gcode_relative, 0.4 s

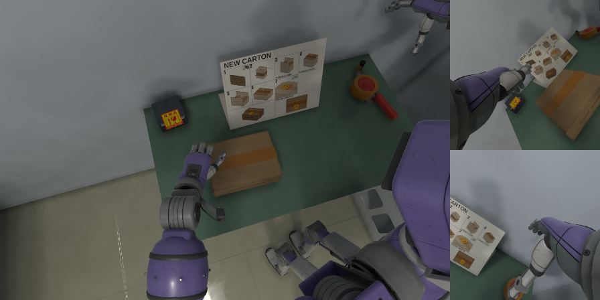R 494 -416 433, 15 4 -99, 97 -22 14, 96, tips 14 -28 114, 21 121 114, 4 122 115, -12 122 112. L 475 270 300, 16 -13 -98, -75 63 -21, 0, tips 64 -96 80, 23 -81 105, 5 -84 111, -13 -78 106. Base. Camera 279 328 987, 30 -19 -94, -53 -85 0

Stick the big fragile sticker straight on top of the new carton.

T1 G91 G1 X-8.1 Y87.6 Z-34.6 A-2.3 B-2.1 C25.1 S96.0
